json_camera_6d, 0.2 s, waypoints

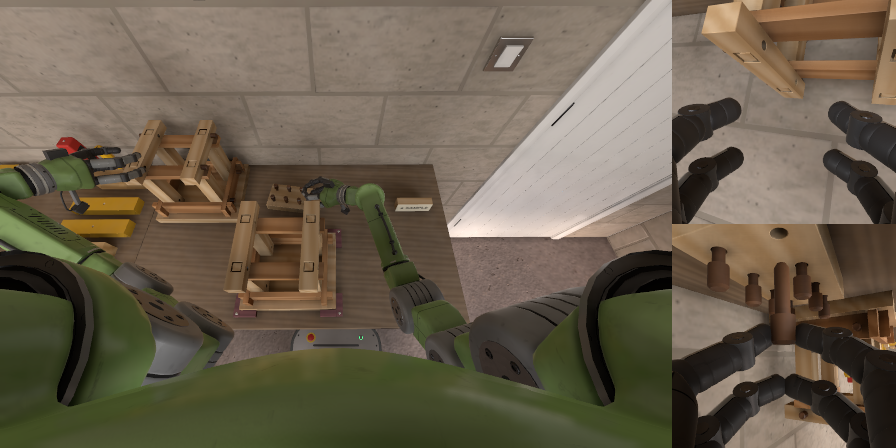R -93 -113 847, -75 -16 64, -50 77 -40, 10, tips 19 -13 146, 18 13 146, -18 6 143, -18 -6 143. L -519 -157 608, 38 -43 82, -92 -26 29, 55, tips 18 36 146, 18 -35 147, -18 -36 146, -18 36 146. Base. Head 0 63. Camera 822, 0 -45 -89
{"right": {"position": [-0.093, -0.113, 0.847], "rotation": [0.431, 0.617, 0.659, -0.497, 0.771, -0.397], "gripper": 0.010, "thumb": [0.019, -0.013, 0.146], "index": [0.018, 0.013, 0.146], "middle": [-0.018, 0.006, 0.143], "ring": [-0.018, -0.006, 0.143]}, "left": {"position": [-0.519, -0.157, 0.608], "rotation": [-0.088, 0.862, 0.499, -0.921, -0.261, 0.288], "gripper": 0.055, "thumb": [0.018, 0.036, 0.146], "index": [0.018, -0.035, 0.147], "middle": [-0.018, -0.036, 0.146], "ring": [-0.018, 0.036, 0.146]}, "base": [0.000, 0.000, 0.000], "head": [0.000, 1.100]}

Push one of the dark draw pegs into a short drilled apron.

{"right": {"position": [-0.093, -0.118, 0.837], "rotation": [0.428, 0.628, 0.650, -0.505, 0.762, -0.405], "gripper": 0.000, "thumb": [0.019, -0.007, 0.144], "index": [0.018, 0.004, 0.143], "middle": [-0.018, 0.006, 0.144], "ring": [-0.018, -0.006, 0.144]}, "left": {"position": [-0.520, -0.157, 0.608], "rotation": [-0.086, 0.860, 0.503, -0.923, -0.259, 0.285], "gripper": 0.055, "thumb": [0.018, 0.035, 0.146], "index": [0.018, -0.035, 0.147], "middle": [-0.018, -0.036, 0.146], "ring": [-0.018, 0.036, 0.146]}, "base": [0.000, 0.000, 0.000], "head": [0.000, 1.100]}
